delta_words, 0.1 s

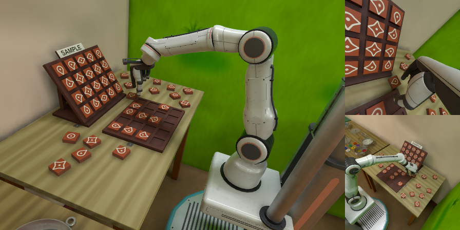R -115 528 1019, 0 100 5, -40 -4 91, 36, tips 21 27 177, 22 106 178, 8 62 106, -14 57 94, -30 56 85. Base. Camera 602, 8 55 83, 99 -14 0

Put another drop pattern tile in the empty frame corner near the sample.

R left 6 down 1 away 4 cw 9 close 1t500500500i501499500m500500500r500500500l500500500
